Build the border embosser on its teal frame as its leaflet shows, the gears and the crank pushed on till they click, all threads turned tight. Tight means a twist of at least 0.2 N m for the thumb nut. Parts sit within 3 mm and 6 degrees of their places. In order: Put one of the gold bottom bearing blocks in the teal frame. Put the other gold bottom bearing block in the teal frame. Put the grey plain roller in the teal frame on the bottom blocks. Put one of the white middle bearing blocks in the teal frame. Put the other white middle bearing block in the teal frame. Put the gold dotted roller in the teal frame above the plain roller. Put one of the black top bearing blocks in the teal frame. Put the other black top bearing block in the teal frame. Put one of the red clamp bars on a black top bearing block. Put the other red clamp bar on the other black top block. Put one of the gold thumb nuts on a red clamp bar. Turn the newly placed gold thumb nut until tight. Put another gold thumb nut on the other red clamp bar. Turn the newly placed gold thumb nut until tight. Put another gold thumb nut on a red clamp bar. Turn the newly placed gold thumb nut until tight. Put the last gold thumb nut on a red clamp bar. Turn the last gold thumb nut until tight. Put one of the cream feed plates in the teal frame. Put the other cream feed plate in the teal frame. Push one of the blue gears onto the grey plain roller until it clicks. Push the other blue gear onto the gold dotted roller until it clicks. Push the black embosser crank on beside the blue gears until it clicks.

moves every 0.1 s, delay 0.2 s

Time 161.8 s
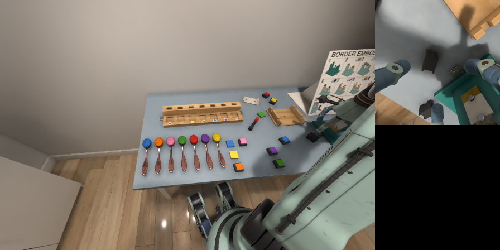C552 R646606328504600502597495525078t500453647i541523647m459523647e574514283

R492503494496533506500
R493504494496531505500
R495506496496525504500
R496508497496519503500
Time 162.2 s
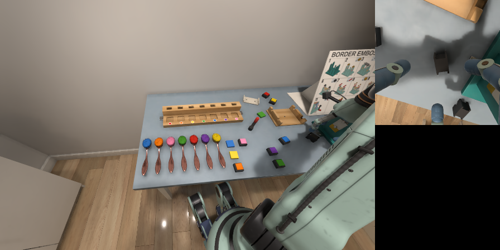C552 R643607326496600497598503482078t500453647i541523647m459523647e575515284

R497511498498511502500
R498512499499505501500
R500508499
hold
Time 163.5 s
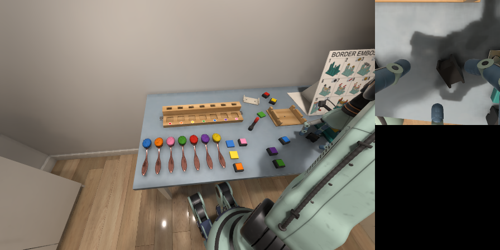C552 R641619324491599494591505458078t500453647i541523647m459523647e580518287

R500508500
R500506500
hold
Rt500505500i496498501m504498500
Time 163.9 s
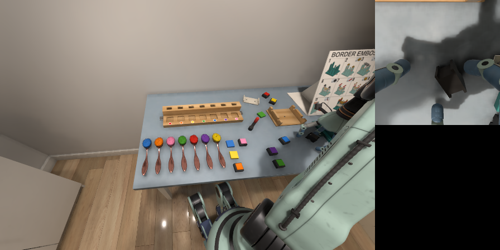C552 R641622325493600494591504458077t500453647i540523646m459523647e580518288

R499505499
Rt500505500m504498500
Rt500505500i496498501m505497500
Rt500505500m505497500
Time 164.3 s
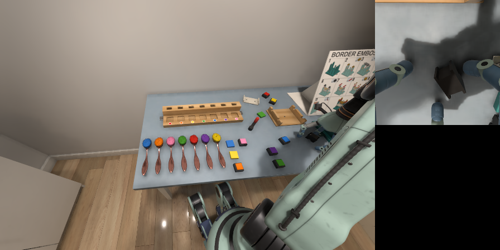C552 R641622325494600495591504459070t500458647i539522645m463521647e580518288

Rt500506500m505497500
Rt500506500i500500501m505497500
Rt500506500m505497500
Rt500506500m505497500
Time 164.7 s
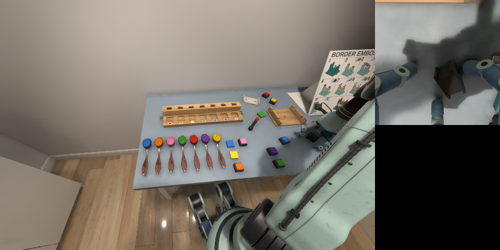C552 R641622325494600495591504459062t500464647i539522645m468519647e580518287

Rt500506500i500500501m505497500
Rt500506500i500500501m505497500
Rt500506500m505497500
Rt500506500m505497500
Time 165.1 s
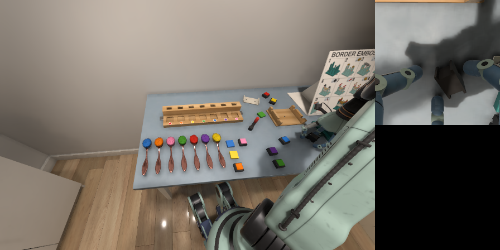C552 R641622325494600495591504459053t500472647i539523645m474515647e580518287

Rt500506500m505497500
Rt500506500m505497500
Rt500506500m505497500
Rt500506500m505497500
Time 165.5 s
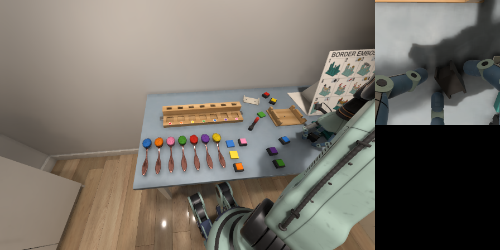C552 R641622325494600495591504459043t500480647i539523645m480511647e580518287

Rt500506500m505497500
Rt500506499m505497499
Rt500506499m505497499
Rt500505500m505497500
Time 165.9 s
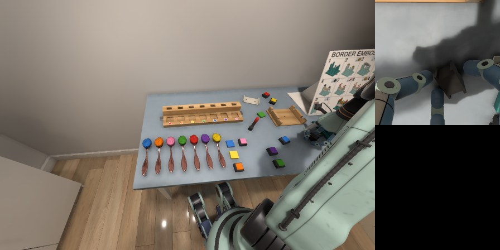C552 R641622325493600495591504459034t500487647i539523645m486508647e580518287

Rt500504500
Rt500504500m504498500
Rt500505500m505497500
Rm505497499
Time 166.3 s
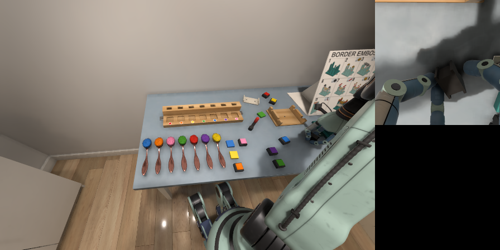C552 R641622325493600495591504459026t500493646i539523645m490506647e580518287

Rm505497499
Rt500502499i497498501m504498498
Rt500504498i495497501m505496497
Rm505496497
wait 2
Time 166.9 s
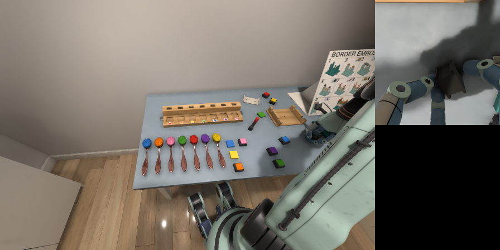C552 R641622325494600495591504459022t500496646i538522645m493506647e580518287

Rm505496497
hold
hold
Rt500503498
Rm504497497
hold
hold
Rt500502499
hold
hold
hold
Rm504497498
hold
Rt500501499
hold
Rm503497498
hold
hold
Rm503498498
hold
R499505499
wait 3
R498504498
hold
R499503499
R499502499499500501500t500501499
R498498499502500497500
R498493498505500493500
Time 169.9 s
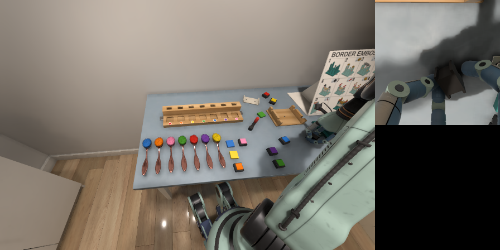C552 R641622325494600495591504459021t500495646i536521646m493506646e579518287

R500492500504500495500
R502496501
R502499502500500500500t500499501i496498501m501499501
hold
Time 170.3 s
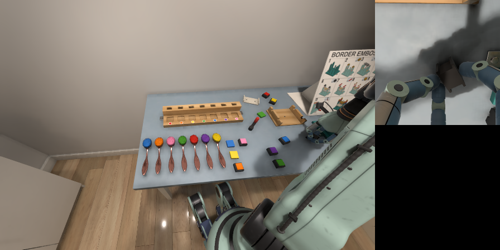C552 R642620325500600500591500459020t500495646i534520646m493506646e575516285

Ri496498500m502499500
Ri495497500
Ri495497499m502499499
Rt500499500i495497500m502498499
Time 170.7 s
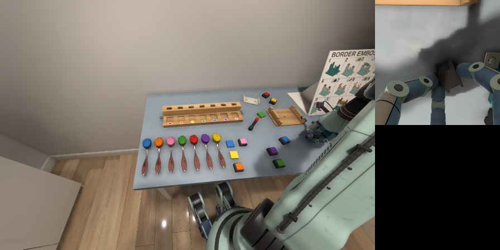C552 R641619325500600500591500459017t500493647i530517647m493505648e575516285

Rt500502498i497498499m504497497
Rt500506497i493496498m509495495
R500499500t500507496i492496497m510495494
R500497500
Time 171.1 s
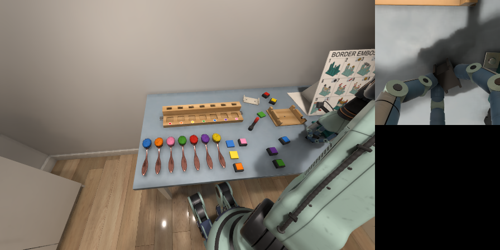C552 R641619325500600500591500459015t500493646i528516647m494504647e575516285

R500494500i492496497
R500487500t500506497m509494494
R500480500m509494495
R500472500
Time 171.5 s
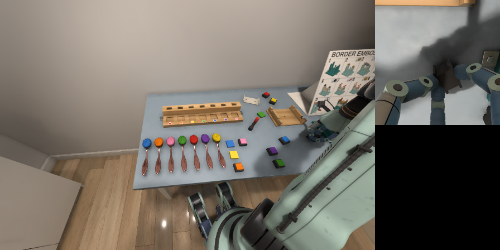C552 R641616325500600500591500459014t500494646i528516646m494504647e574515284

R500465500
R500457499
R500452499
R503450501500502500500
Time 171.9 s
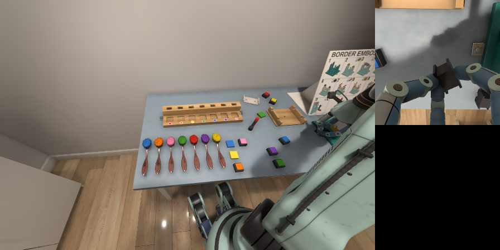C552 R642599325500600500591500459014t500494646i528516646m494504647e571512280

R509452504500506500500
R522463508499515500500
R535476513499523500500
R542491516500528499500
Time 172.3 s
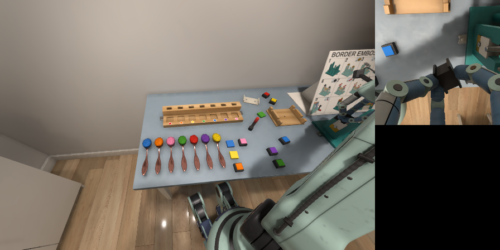C552 R648580327501600500583499445014t500494646i528516646m494504647e572512280

R540504516500527499500
R529513512500520499500
R518518507500512499500
R508517503500506499500
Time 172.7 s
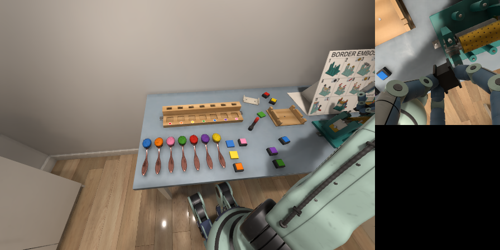C552 R662581333501600499562499421014t500494646i528516646m494504647e587521286

R503514501
R500509500
hold
R500500500501500500500
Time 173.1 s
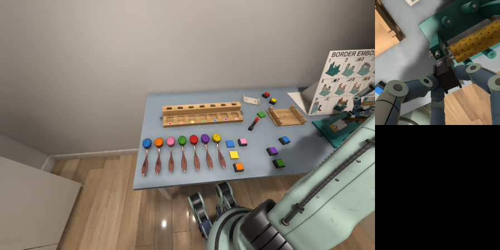C552 R664587333501600499557498418014t500494646i528516646m494504647e589522287

hold
hold
R500502501499499501500
R501504502498499501500
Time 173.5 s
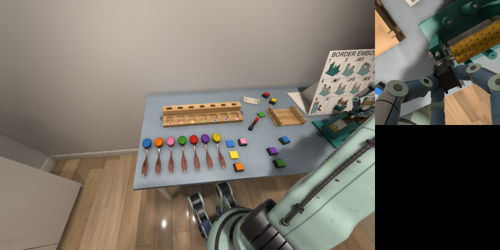C552 R664587333501600499557499418014t500494646i528516646m494504647e589522287

R502505502498499501500
R501504501498499501500
hold
hold
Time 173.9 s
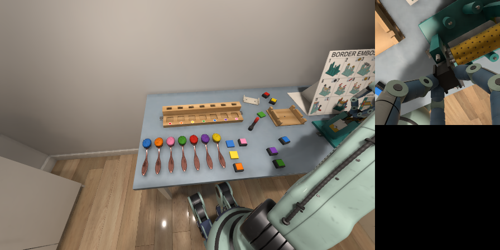C552 R665589334500600496559497419014t500494646i528516646m494504647e591524289

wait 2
R500502500
R500503500
R500503500
R500503500
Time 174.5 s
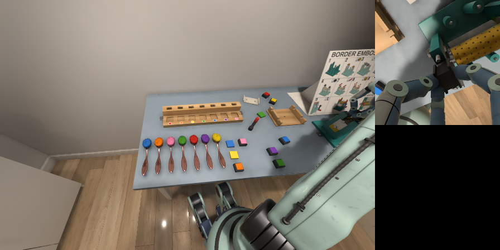C552 R665590334500600496559497419014t500494646i528516646m494504647e591524289

R500503500
hold
hold
hold
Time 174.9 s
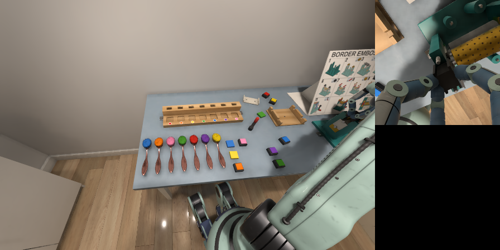C552 R665591334500600496559497419014t500494646i528516646m494504647e591524289

R500504499501500500500
R500508499
R500509500
R500506501
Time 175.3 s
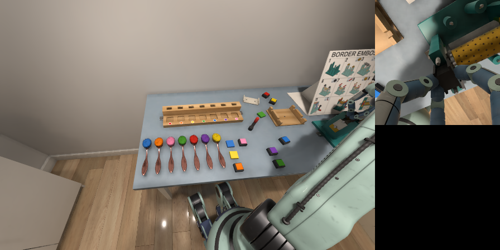C552 R665593334500600497559498419014t500494646i527516646m494504647e591524289

R500505500500500501500
hold
R500502500
hold
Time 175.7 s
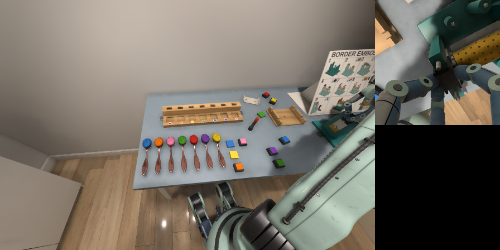C552 R664595334499600497559498419014t500494646i527516646m494504647e591524289

R500500500
hold
Rt500505498i495497498m507496496
Rt500502500i498499500m502499499
Rt500499500i501501500m499501500
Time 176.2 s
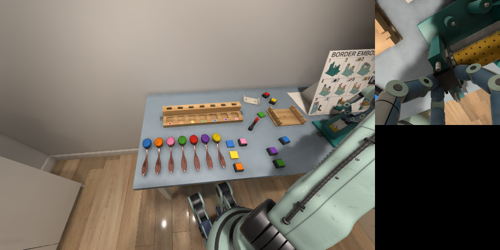C552 R664595334499600497559498419015t500493646i528516646m494504647e591524289

Rt500497500i503502500m497502500
Rt500495499i504503500m496502499
Rt500478499i516509500m480511499
Rt500472500i524513500m476514500
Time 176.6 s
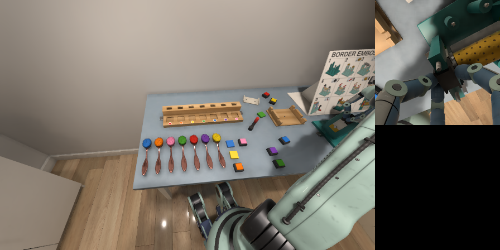C552 R664595334499600497559498419020t500491646i529517646m491505647e591524289

Rt500478500i526514499m480511500
Ri521512498m490506500
Ri514508498
Ri507504499
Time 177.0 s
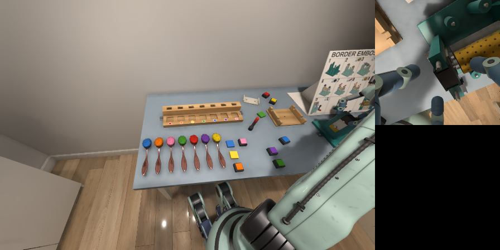C552 R665595334499600497559498419074t500464646i555532645m469518647e591524289

Ri496498501
Ri487493502
Ri484491502
Ri484491501
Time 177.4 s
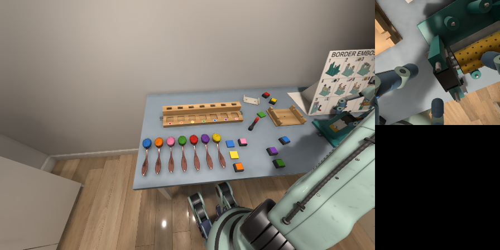C552 R665595334499600497559498419073t500464646i553531646m469518647e591524289

Ri487492501
Ri490494500
Rt500500501
hold
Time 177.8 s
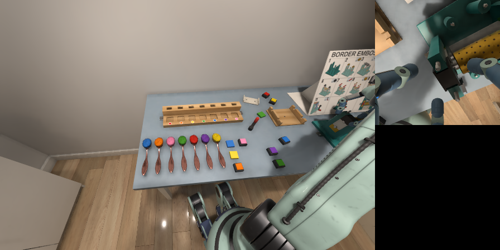C552 R665594334499600497559498419064t500464646i541524647m469518647e591524289

hold
Ri499499500
Ri500500501
R500500500t500492500i508504501m493504500
R500491500t500489500i514508501m490505500
R500480500i516509500
R499469500500498500500i507504500m495503500
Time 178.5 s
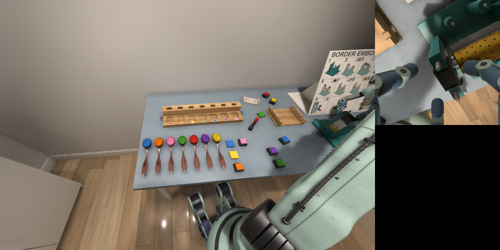C552 R665593334499600497559498419074t500458647i544525647m464521647e591524289

R496464499500494500500i498499499
R488465498500482501500i493496500
R481469498500469502500i491495500
R477480498501462502500i492495500
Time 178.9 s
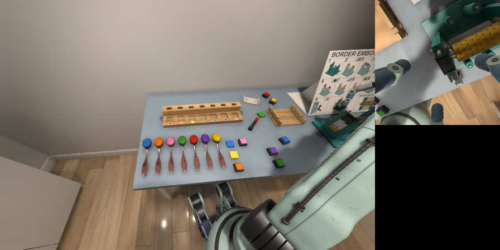C552 R663580334499600497565498424085t500453647i550529647m460523647e590523287

R477490498501460502500
R477496498501460502500
R476499498501460503500
R477500497501461502500
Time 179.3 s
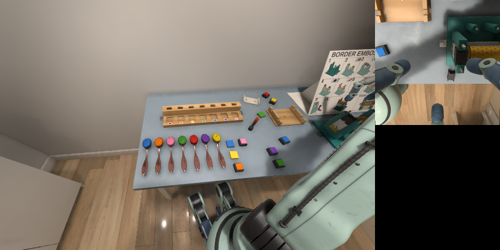C552 R652573333498600498598501479078t500453647i542524647m459523647e581517284

R477500497501461502500
R476500498501461502500
R477500498502461502500
R477500497502461502500
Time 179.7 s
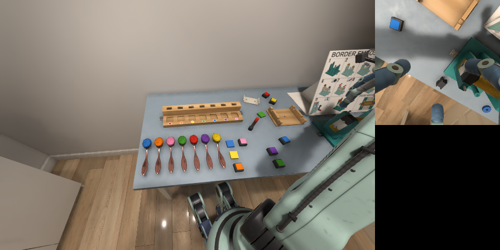C552 R643573332497600498595504530078t500453647i541523647m459523647e573513281

R477500497501460502500
R477500498502461502500
R477500498502460502500
R477499497502461502500
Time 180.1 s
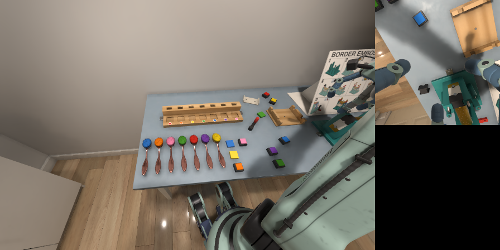C552 R633573331496600499562504579078t500453647i541523647m459523647e565510278

R477500498502461502500
R477500498503461502500
R476500498503460502500
R477500497503460502500
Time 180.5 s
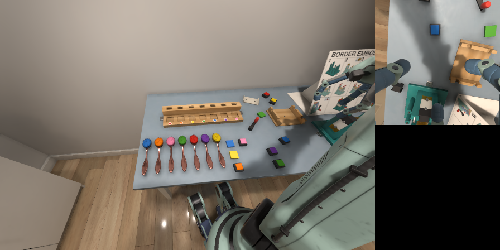C552 R623573330494600499507501600078t500453647i541523647m459523647e558508274

R477500497503461501500
R477500497503461501500
R476500497503460502500
R477500498503461502500
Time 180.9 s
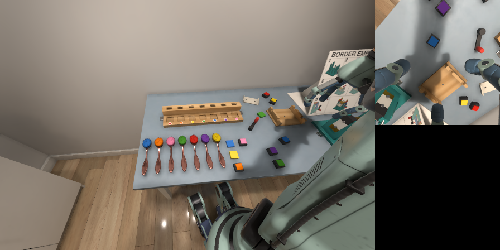C552 R611573328492600500443496582078t500453647i541523647m459523647e551507269

R477500498504461501500
R478501498504463501500
R480502498503465501500
R484503498502472501500
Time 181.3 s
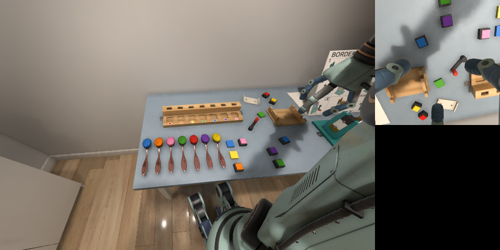C552 R602573328491600500410492543078t500453647i541523647m459523647e546506264

R488504498502479501500
R492506499502486501500
R495508500501492501500
R498506500
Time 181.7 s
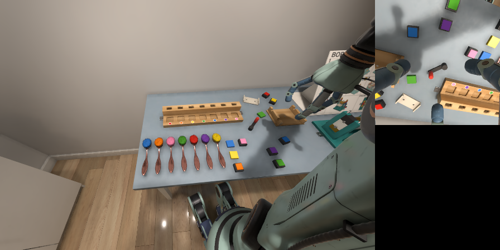C552 R595575327490599500401490503078t500453647i541523647m459523647e543505262

R499503500500499500500
R500500500
hold
hold
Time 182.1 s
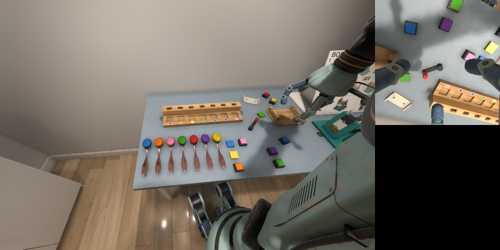C552 R594576327489599500401489500078t500453647i541523647m459523647e543505262

B499498500
B498496500
B497493500
B496491500
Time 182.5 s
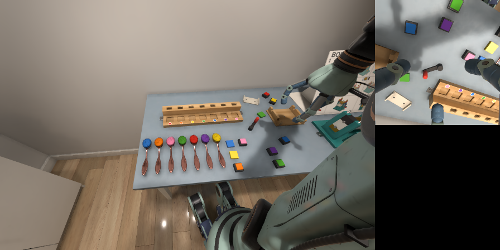C552 R595576327489599500401489500078t500453647i541523647m459523647e544505262

B495488500
B493485500
B492483500
B491481500
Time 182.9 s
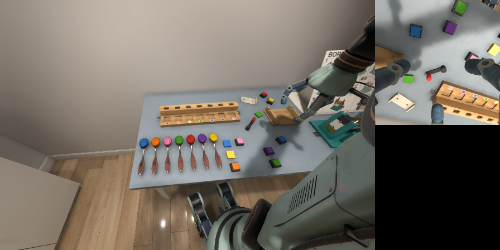C552 R595576327489599500401489500078t500453647i541523647m459523647e545505261

B490478500
B489476501
B487474501
B486472500
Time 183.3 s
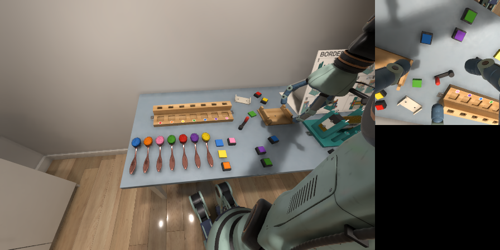C552 R595576327489599500401489500078t500453647i541523647m459523647e545505261

B486470500
B486468500
B485467500
B484466500
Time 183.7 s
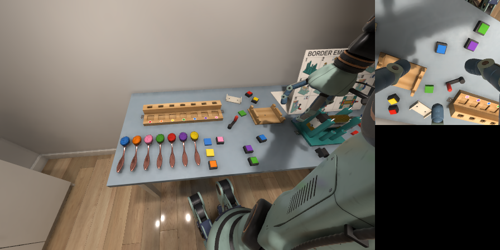C552 R595576327489599500401489500078t500453647i541523647m459523647e543505262

B483464501
B482462501
R501501500 B482462500
B482462500
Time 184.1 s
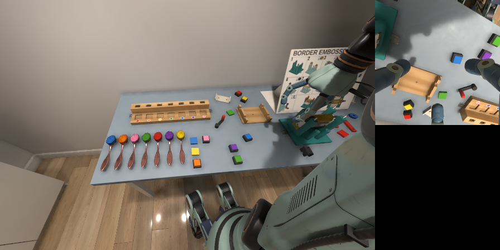C552 R595576327490599500401489500078t500453647i541523647m459523647e546505261

B482461500
B482460500
B482460500
B481460501
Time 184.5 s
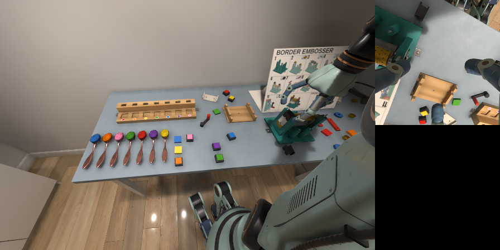C552 R595576327489599500401489500078t500453647i541523647m459523647e543505262

B481461501
B482461500
B482461500
B483462500
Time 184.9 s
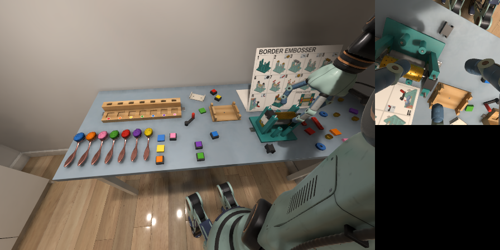C552 R595576327489599500401489500078t500453647i541523647m459523647e543505262

B483463501
B483465501
B484466500
B484467500
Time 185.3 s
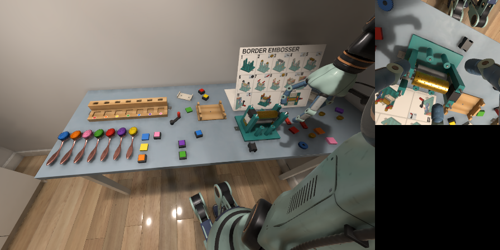C552 R595576327489599500401489500078t500453647i541523647m459523647e545505261

B485468500
B486470500
B487472500
B488474500
